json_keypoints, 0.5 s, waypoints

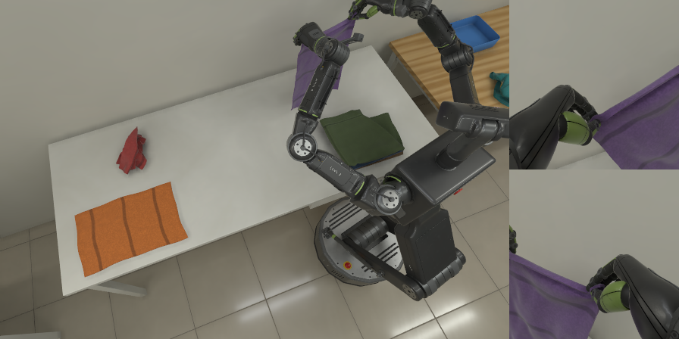R 624 -107 1257, 37 49 -79, 88 9 46, 0, tips 12 51 119, 21 55 125, 2 59 127, -13 49 122, -27 51 109. L 621 107 1256, 46 -14 -88, -88 8 -47, 0, tips 16 -47 121, 16 -62 125, 4 -56 125, -13 -53 121, -28 -55 110. Base. Camera -31 733 2066, 37 -22 -90, -54 -84 -2
{"right": {"points": [579.9, -166.0, 1352.1, 615.1, -108.3, 1252.4, 632.7, -106.5, 1261.7], "thumb": [11.8, 51.2, 119.5], "index": [20.9, 54.5, 125.3], "middle": [1.7, 58.5, 127.2], "ring": [-12.7, 49.1, 122.0], "little": [-27.4, 50.6, 109.0]}, "left": {"points": [566.0, 123.8, 1361.6, 612.3, 107.3, 1251.7, 629.9, 105.8, 1261.2], "thumb": [16.1, -46.6, 120.8], "index": [16.2, -61.8, 125.3], "middle": [3.7, -56.4, 124.5], "ring": [-12.7, -53.3, 121.4], "little": [-27.7, -55.2, 109.6]}, "base": [0.0, 0.0, 0.000]}

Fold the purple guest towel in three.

{"right": {"points": [579.7, -169.0, 1351.9, 614.8, -110.9, 1252.4, 632.4, -109.2, 1261.7], "thumb": [20.6, 78.0, 102.4], "index": [19.5, 31.9, 114.2], "middle": [4.3, 42.6, 118.5], "ring": [-12.6, 48.9, 121.9], "little": [-27.4, 50.5, 109.0]}, "left": {"points": [565.8, 120.9, 1362.2, 612.1, 104.8, 1252.2, 629.7, 103.2, 1261.7], "thumb": [20.3, -76.0, 102.7], "index": [19.9, -37.2, 115.1], "middle": [4.8, -46.8, 119.9], "ring": [-12.7, -53.7, 121.4], "little": [-27.6, -55.1, 109.6]}, "base": [-1.0, 31.3, -0.017]}
